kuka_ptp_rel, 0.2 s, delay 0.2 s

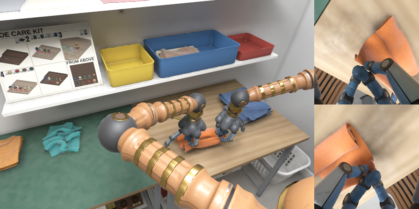R joints 33 90 -110 105 80 -66 -106, 664 -84 82, 9 5 -99, -100 0 -9, 4, tips 0 -7 176, 139 0 161, -1 17 178, 22 0 137. L joints 36 90 -107 104 82 -68 -110, 678 105 105, 9 -5 -99, 100 0 9, 1, tips 0 4 175, 139 0 161, 0 -16 178, 22 0 137. Torso joints 345. Base. Camera 79 498 920, 73 -26 -64, -33 -94 1

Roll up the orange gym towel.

R: PTP_REL {A1 -0.41, A2 0.07, A3 -0.04, A4 -1.35, A5 -0.19, A6 0.56, A7 -0.79}
R: GRIP(0.0)
L: PTP_REL {A1 -0.71, A2 0.28, A3 -0.25, A4 -2.08, A5 0.73, A6 0.74, A7 -1.49}
L: GRIP(0.0)
SET_torso({t1 4.3})
